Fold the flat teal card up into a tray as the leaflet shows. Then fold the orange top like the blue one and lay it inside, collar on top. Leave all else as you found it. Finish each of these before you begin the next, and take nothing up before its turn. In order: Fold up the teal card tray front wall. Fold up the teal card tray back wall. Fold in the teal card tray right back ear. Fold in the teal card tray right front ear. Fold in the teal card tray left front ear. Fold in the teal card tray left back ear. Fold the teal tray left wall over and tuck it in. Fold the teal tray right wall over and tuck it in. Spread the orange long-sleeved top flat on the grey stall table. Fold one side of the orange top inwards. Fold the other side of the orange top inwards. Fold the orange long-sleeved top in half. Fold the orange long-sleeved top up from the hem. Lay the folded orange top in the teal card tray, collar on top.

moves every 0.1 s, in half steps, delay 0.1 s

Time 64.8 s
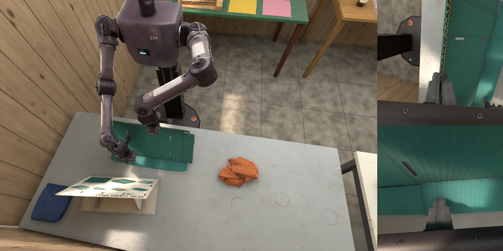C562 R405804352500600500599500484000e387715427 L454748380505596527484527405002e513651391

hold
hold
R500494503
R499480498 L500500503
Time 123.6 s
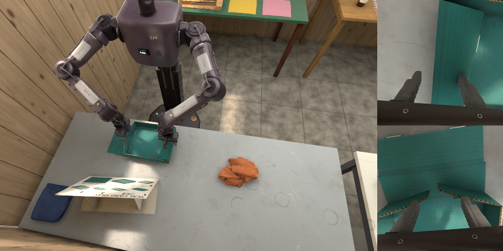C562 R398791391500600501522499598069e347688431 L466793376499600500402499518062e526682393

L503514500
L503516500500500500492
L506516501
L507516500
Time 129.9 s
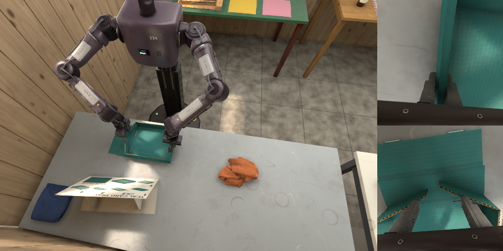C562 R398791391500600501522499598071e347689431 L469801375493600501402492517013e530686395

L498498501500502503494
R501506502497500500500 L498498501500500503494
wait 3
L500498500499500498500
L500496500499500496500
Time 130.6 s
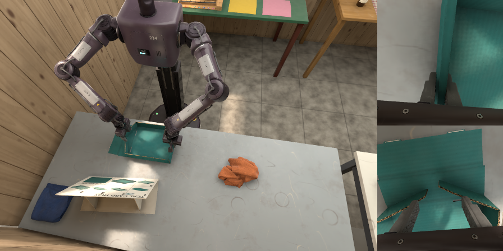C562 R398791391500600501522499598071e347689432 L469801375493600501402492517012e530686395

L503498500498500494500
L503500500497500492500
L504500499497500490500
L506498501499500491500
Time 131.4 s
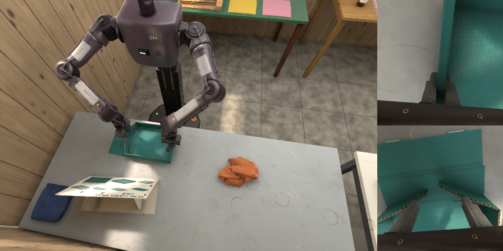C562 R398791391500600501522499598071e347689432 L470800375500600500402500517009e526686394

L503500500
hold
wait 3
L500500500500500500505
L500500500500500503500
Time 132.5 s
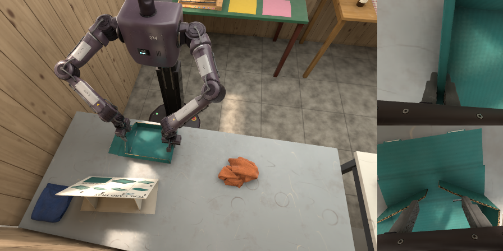C562 R399791391500600501522499598071e347689432 L470801375500600500401500517009e526687394

L500510503500500500500
R501508502 L500512503
L500516503
L500518503
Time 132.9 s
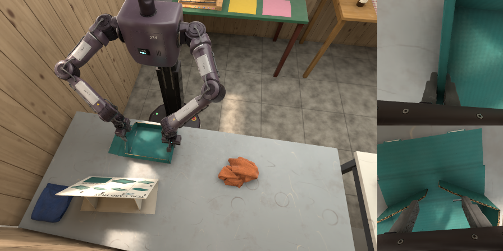C562 R399791391500600501522499598071e347689431 L470801375500600500401500517009e526687394

hold
L500516503500500500505
hold
hold
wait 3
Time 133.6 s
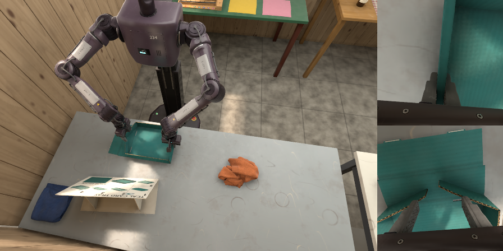C562 R399791391500600501522499598071e347689431 L470802375500600500401500517009e526687394

L500516503501500502510
L500516503501500502509
hold
hold
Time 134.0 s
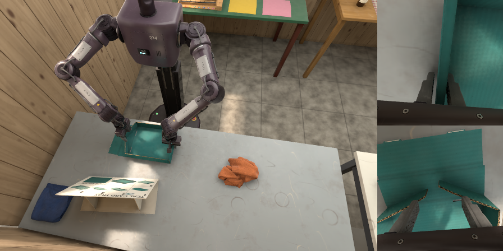C562 R398791391500600502522498598071e347689431 L470804375500600500401500517019e525688394

L501494502
L500490500
L500488500500500500504
L500490503
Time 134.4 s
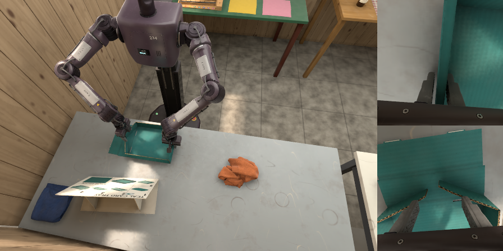C562 R398791391500600501522499598071e347689431 L470803375500600500401500517018e526688394

L500494503
hold
hold
hold
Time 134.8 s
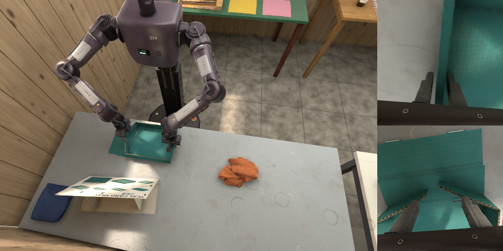C562 R398791391500600501522499598071e347689431 L470802375500600500401500517022e526687394

hold
L502498499499500498500
L503498500499500498478
hold
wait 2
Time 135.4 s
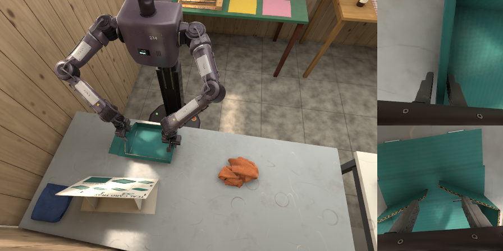C562 R398791391500600501522499598071e347689431 L470801375500600500401500517017e526687394

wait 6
L501500502
hold
hold
R501490502
R500476503497500500484
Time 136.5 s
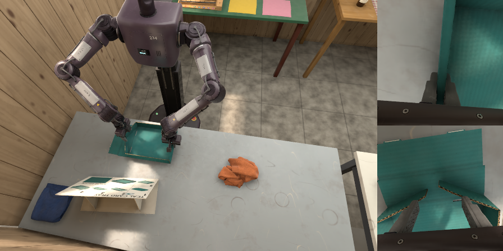C562 R398791391500600501522499598071e347689431 L470801375500600500401500517009e526687394

R496472498497498500500e493482500
R489478495498496501462e496482498
R479484488500494500500e498484497
R473492480500494500460e499492498 L501500502
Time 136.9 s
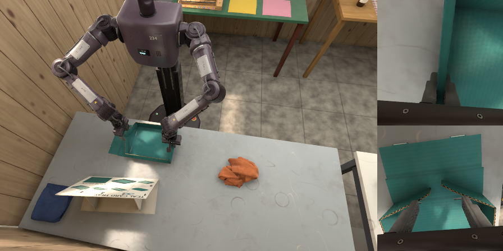C562 R397786390500600500520500598066e345685432 L470801375500600500401500517009e526687394

R475496469500498500463e505498494
R482498461500500500466e514498485
R486500456 Le493496497
R486504459500500500485
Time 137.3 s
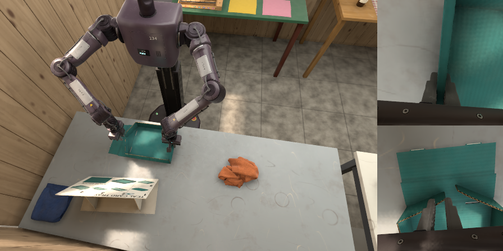C562 R392786382501600500518500598010e345684431 L470802375500600500401500517009e526687394

R491506470
R494510482
R500526493
R504542499
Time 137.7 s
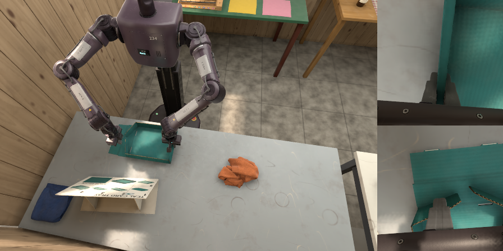C562 R390788375501600501518499598000e349684428 L470802375500600500401500517009e526686394

R507540503
R511530502
R527514508
R543502512
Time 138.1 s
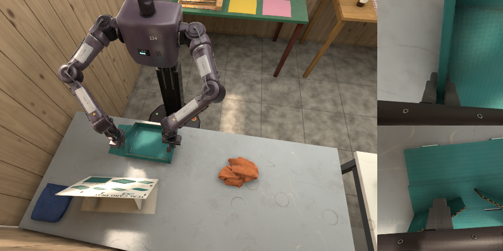C562 R392796376501600501518499598000e352689427 L470802375500600500401500517009e526686394

R546498506
R544498500
R542498497
R541498495
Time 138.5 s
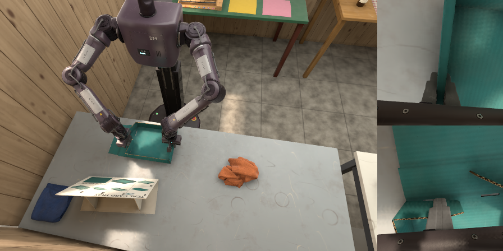C562 R402796376501600500518499598000e357691424 L470802375500600500401500517009e526686394

R537500491
R536500485
R531498481
R527498479
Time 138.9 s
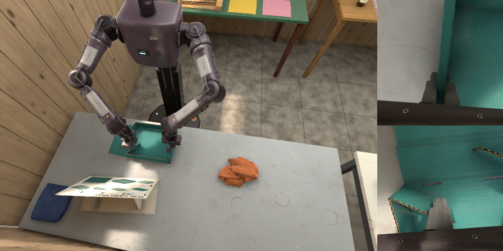C562 R410796373501600501518499598000e364692421 L470802375500600500401500517009e526686394

R521498475
R519498474
R516498474
R513498474
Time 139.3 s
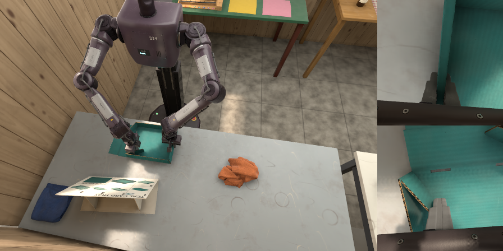C562 R415796367501600501518499598000e371693418 L470802375500600500401500517009e526686394

R507498483
hold
hold
R498498504
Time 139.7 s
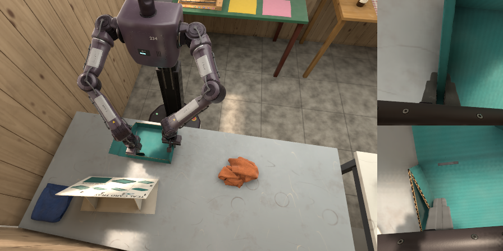C562 R416796364501600501518499598000e376693416 L470802375500600500401500517009e526686394

R497498507
R491498521
R484498536e469492508
R477498541e462494512
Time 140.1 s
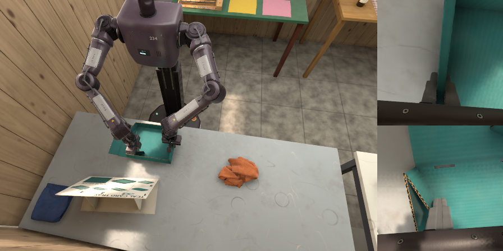C562 R415796367500600500518499598000e374693417 L470802375500600500401500517009e526686394

R472498537e463496514
R464500533e463498517
R458498527
R452500522
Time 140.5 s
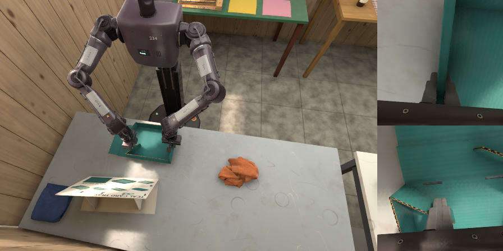C562 R408796374501600500518500598000e364691420 L470802375500600500401500517009e526686394

R448500513
R445498505
R444498500
R451498500
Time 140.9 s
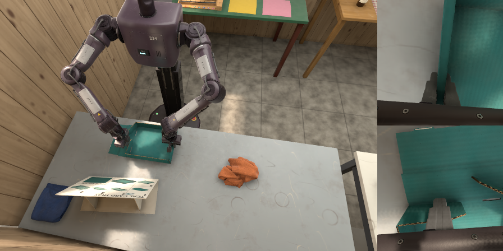C562 R396796376501600500518500598000e355690425 L470802375500600500401500517009e526686394

R460498506
R474498529
R487500554
R497500566
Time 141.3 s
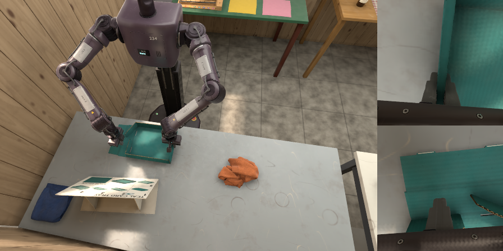C562 R388796380501600500518499598000e350689429 L470802375500600500401500517009e526686394

R503498564
R506498557e481496518
R510500552e486496515
R514498547e489500513
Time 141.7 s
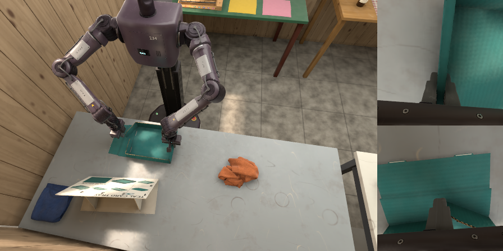C562 R389796393501600500518500598000e343688436 L470802375500600500401500517009e526686394

R512498545
R514498544
R514500541
R510500527
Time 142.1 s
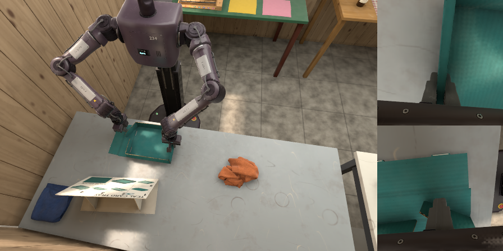C562 R392796403501600500518500598000e340689439 L470802375500600500401500517009e526686394

hold
hold
hold
R511498487
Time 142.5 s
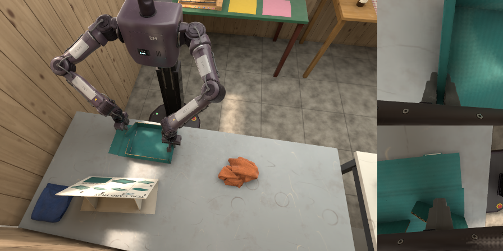C562 R392796405501600500518499598000e339689440 L470802375500600500401500517009e526686394

R523498477
R530498474
R531498475
R533498481
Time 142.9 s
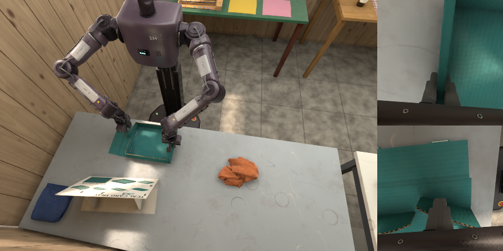C562 R397796400501600501518499598000e343690436 L470802375500600500401500517009e526686394

R538498488
R545498490
R546500492
R545500498
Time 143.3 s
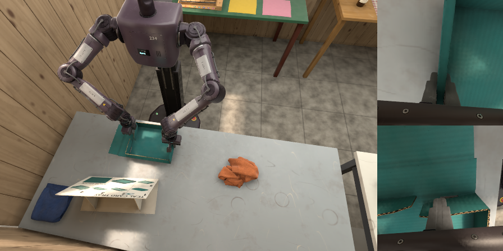C562 R406796396501600501518499598000e349692431 L470802375500600500401500517009e526686394

R547498504e533504477
R544498510
R540498518
R535498525
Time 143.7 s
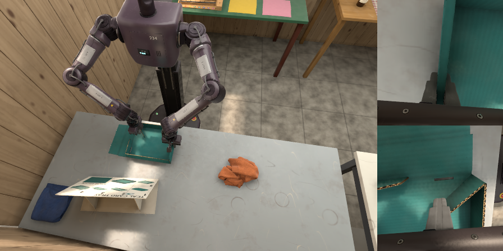C562 R416796397500600500518499598000e355694427 L470802375500600500401500517009e526686394

R532498524
R527500528
R525500529
R514500520
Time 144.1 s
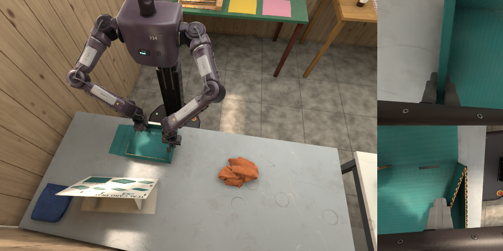C562 R423796403500600500518500598000e359696426 L470802375500600500401500517009e526686394

R503498508
hold
hold
R484498484
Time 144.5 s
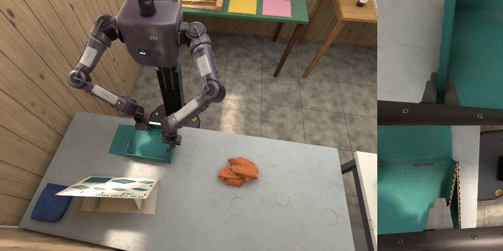C562 R424796404501600500518499598000e359697425 L470802375500600500402500517009e526686394

R471498469
R464500469
R459500477
R454498484
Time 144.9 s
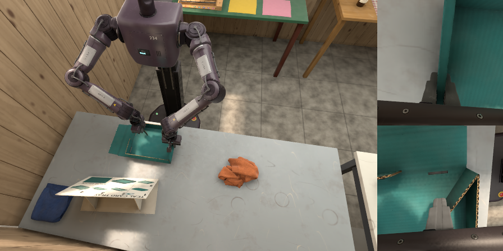C562 R417796398501600501518499598000e357695426 L470802375500600500402500517009e526686394

R450498489
R448498500
R449498507e468482518
R452498512499496498500
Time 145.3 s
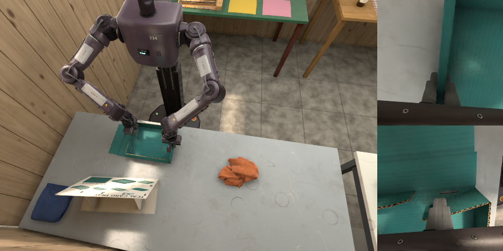C562 R406796396501600501518499598000e351693430 L470802375500600500401500517009e526686394

R456498511499490498500
R463496507499482496500
R472494502501474492500
R476490497500470490500
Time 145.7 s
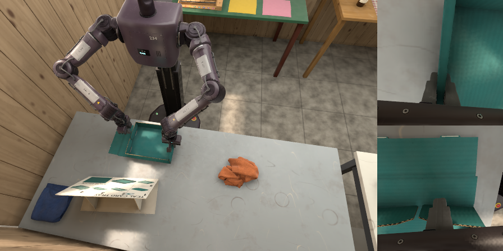C562 R397796398504600500508499600000e343689435 L470802375500600500401500517009e526686394

R478488493500470490500
R479488491500470490500
R477490492500468490500
R474494494499468496500
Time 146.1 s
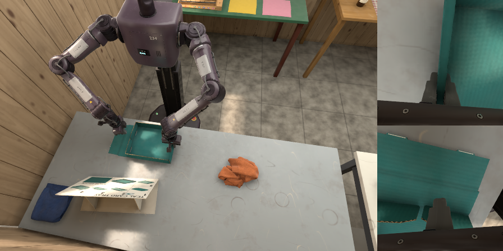C562 R392794396511599503484499599000e339686438 L470802375500600500401500517009e526686394

R469498495497468500500
R466498497497466502500
R463498497496466505500
R460498496496468508500
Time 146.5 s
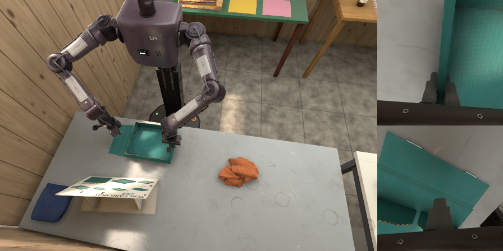C562 R385793394510599504459501591000e338683440 L470802375500600500401500517009e526686394

R460498496496468508500e499482496
R462500498496466508500
R464498498496466508500
R467498499495466506500
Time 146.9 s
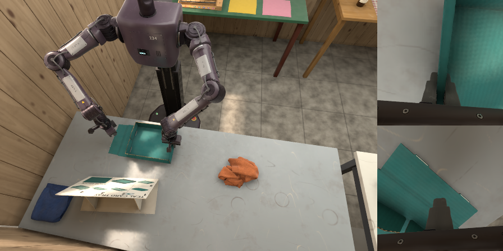C562 R376793393504600503437500577000e337680440 L470802375500600500401500517009e526686394

R471498501495468503500
R477498502492472496500
R481500501490476485500
R483500500489478478500
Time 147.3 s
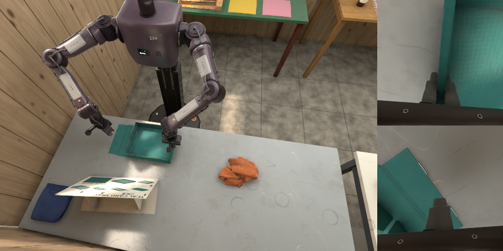C562 R370793393505600498420505560000e334678443 L470802375500600500401500517009e526686394

R483500500489480478500
R486502500489480478500
R487502502491480480500
R488502504491480480500
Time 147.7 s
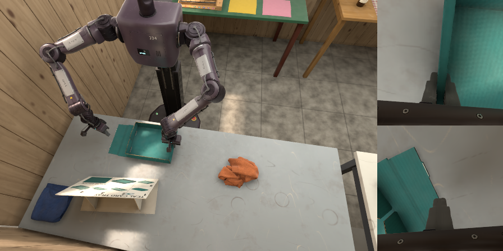C562 R366794393522597493414523546000e330678451 L470802375500600500401500517009e526686394

R491504504491480480500 L503498500501500504500
R492506503491480480500 L504498502500500507500
R496504501492482481500 L502498503500500507500
R498504501490482483500 L501498502501500509500
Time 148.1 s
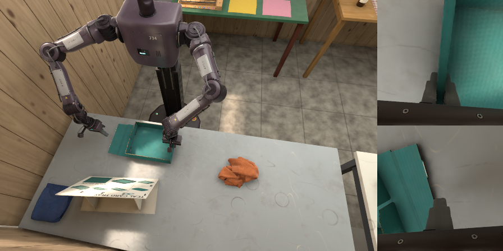C562 R363795393538592491413539530000e328679454 L470802375497600500401497517009e528686395

R501506502490482483500 L503498500501500509500
R502508503492486481500 L503498500501500509500
R507512503493490480500 L503498500501500509500
R510522500494494477500 L503498500502500506500
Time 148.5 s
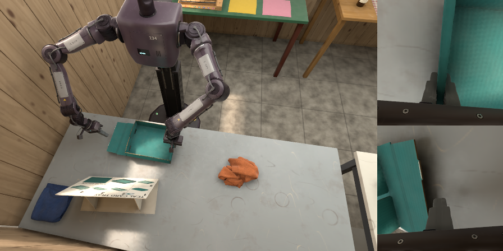C562 R363797393552585491417553517000e329681454 L470801375491600501402491517009e531686396

R514528500495498476500 L502498503501500504500
R510518500497500485500
hold
R501498502
